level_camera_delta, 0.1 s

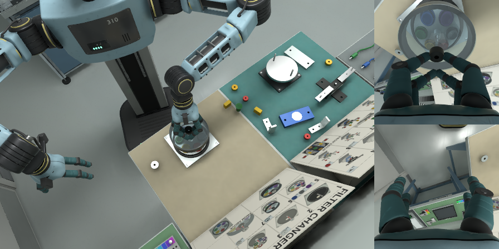R -423 761 190, 0 100 0, 96 0 28, 112, tips 19 -66 131, 19 66 131, -19 66 131, -19 -66 131. L -81 874 357, 3 94 -34, 99 0 10, 20, tips 19 18 130, 19 -18 130, -19 -5 126, -19 5 126. Base. Camera 995, -9 91 40, 100 10 0

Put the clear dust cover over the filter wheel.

R500500500 L499519501501500500485t500479491i500531484m500517490r500483490 B500500500
